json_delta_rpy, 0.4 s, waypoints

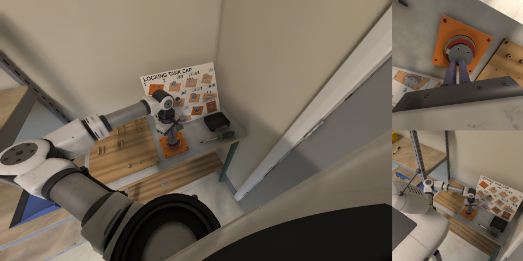R 667 -85 862, 0 0 -100, -57 82 0, 8. Base. Camera 240 -32 1389, 59 -27 -76, -41 -91 0

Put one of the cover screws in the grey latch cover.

{"arm": {"position": {"x": 0.4, "y": 0.1, "z": 0.0}, "rotation": {"roll": 0.0, "pitch": 0.0, "yaw": -51.3}, "grip": 0.00}, "base": {"forward": 0.0, "left": 0.3, "turn_left": 0.0}}
